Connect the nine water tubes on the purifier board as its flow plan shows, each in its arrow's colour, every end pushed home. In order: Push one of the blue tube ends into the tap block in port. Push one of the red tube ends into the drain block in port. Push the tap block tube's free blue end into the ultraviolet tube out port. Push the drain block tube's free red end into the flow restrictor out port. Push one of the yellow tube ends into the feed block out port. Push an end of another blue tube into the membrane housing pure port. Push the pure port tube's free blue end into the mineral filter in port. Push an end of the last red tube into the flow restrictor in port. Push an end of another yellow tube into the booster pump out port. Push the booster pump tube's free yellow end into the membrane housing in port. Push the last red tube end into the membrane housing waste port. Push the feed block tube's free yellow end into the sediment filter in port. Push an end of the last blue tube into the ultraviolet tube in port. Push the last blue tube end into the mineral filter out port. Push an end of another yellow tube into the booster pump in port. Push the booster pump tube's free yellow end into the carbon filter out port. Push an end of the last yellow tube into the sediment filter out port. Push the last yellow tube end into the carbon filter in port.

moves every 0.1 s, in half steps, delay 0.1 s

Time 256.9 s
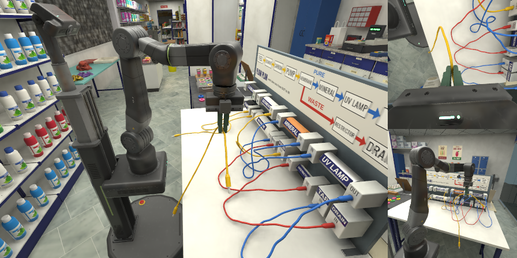C530 R522581386500600500600500493005e444517435

R529434570500532498500
R528442582500538500500
R525456596502540500500
R523474602502544500500
R517490605500546500500
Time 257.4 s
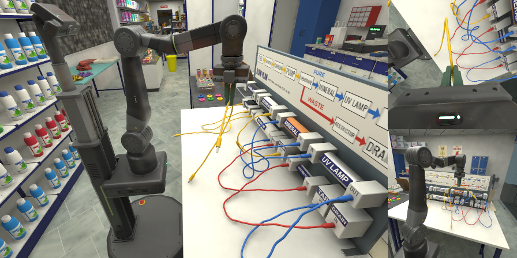C530 R530567409500600500591500458005e443516439

R515502607500546498500
R515516605502544498500
R513530599502538500500
R512550591502530500500
R510568581502520500500
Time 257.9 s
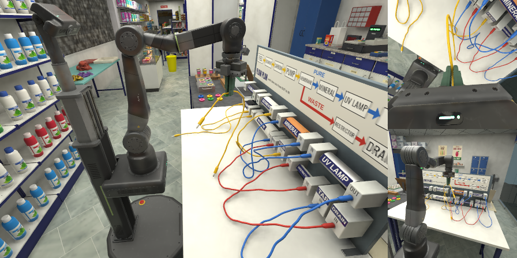C530 R534573437500600499569500427005e442516444

R507580569502510500500
R506588559500504500500
R504592552500502498500
R505594550
R503596544
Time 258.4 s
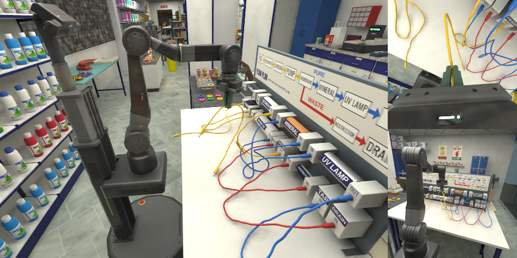C530 R536598454500600500565500424005e447517447

R503598538
R502600530
R502602524
R501604516
R501604510
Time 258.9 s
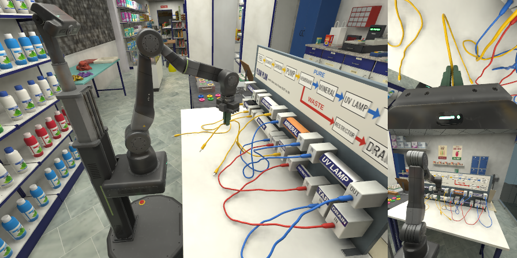C530 R537627462500600500565500424005e459521453

R500602506
R500598504
R500588502
R500576502
R498556500
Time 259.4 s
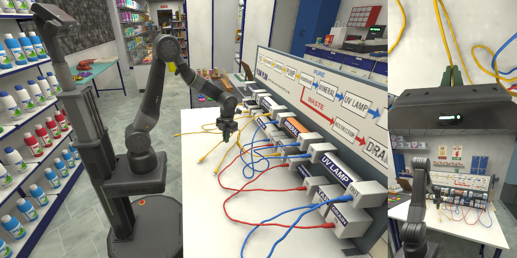C530 R538655463500600500565500424005e474527458

R498536500
R498518500
R498508500
hold
hold
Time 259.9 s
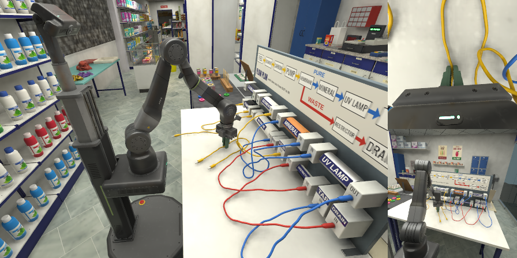C530 R538659463500600500565500424005e478530460

hold
hold
hold
R498498496
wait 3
R498500500500500500529
hold
hold
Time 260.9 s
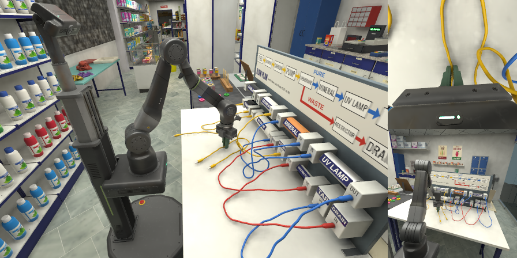C530 R538659463500600500565500424005e478530459

hold
hold
hold
R494488500
R488468499
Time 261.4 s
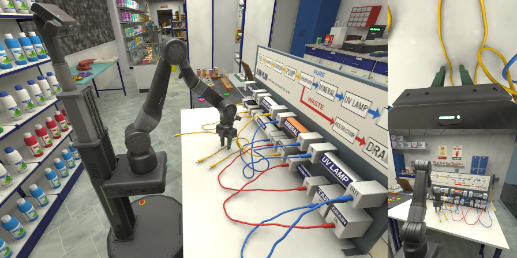C530 R538658463500600500565500424034e477529459

R474444500500498500500
R457422507500494500500
R438420520500484500500
R419432535500474500500
R411448546500464500500
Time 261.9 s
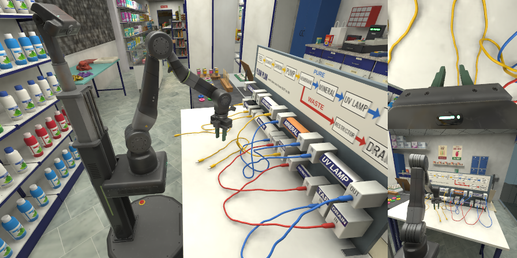C530 R526641466501600500571499430034e455520455

R410460548502454500500
R421472545504446500500
R439484538504442500500
R452492531504440500500
R458496527504440500500
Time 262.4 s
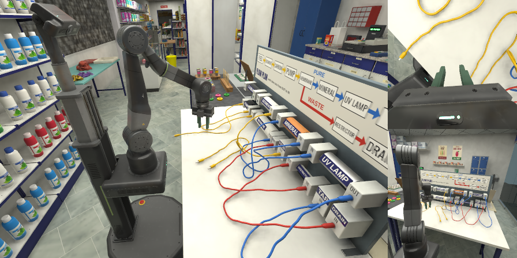C530 R504633479501600502597500477034e437516450

R462496525506440500500
R464498524506440500500
R464498524504440500500
R464500522504440502500
R464500522504440502500
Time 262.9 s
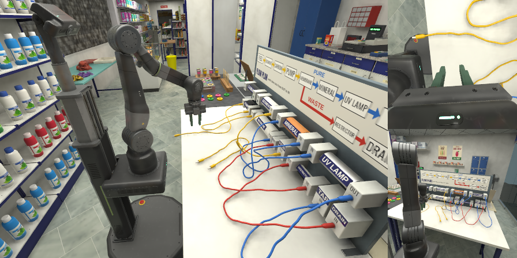C530 R495632485499600506596500528034e433515447

R464500522504440502500
R465500520504440502500
R467500520504440504500
R466500522504440504500
R464500522502440504500
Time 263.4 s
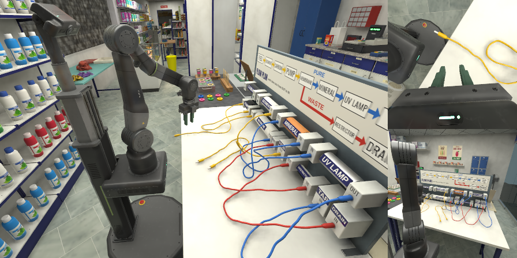C530 R486633491492599507565500576034e431515447

R463502519502440504500
R463506519502442504500
R462510521502442504500
R462514523502444506500
R458520521502448506500
